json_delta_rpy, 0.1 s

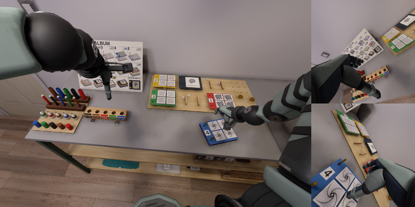R 422 -404 882, 2 -4 -100, 100 2 2, 51, tips 13 -5 104, 13 81 106, 5 36 63, -9 34 56. L 475 60 1153, 0 0 -100, -100 0 0, 81, tips 13 10 103, 18 -89 104, 3 -89 105, -11 -90 102. Base. Camera 127 -18 1457, 62 -13 -77, -21 -98 0

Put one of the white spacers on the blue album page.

{"right": {"position": {"x": 21.5, "y": 5.3, "z": -3.8}, "rotation": {"roll": 0.2, "pitch": -0.2, "yaw": 0.9}, "grip": 0.48, "thumb": {"thumb_x": 0.1, "thumb_y": 3.6, "thumb_z": -4.5}, "index": {"index_x": 0.0, "index_y": -3.8, "index_z": -4.1}}}
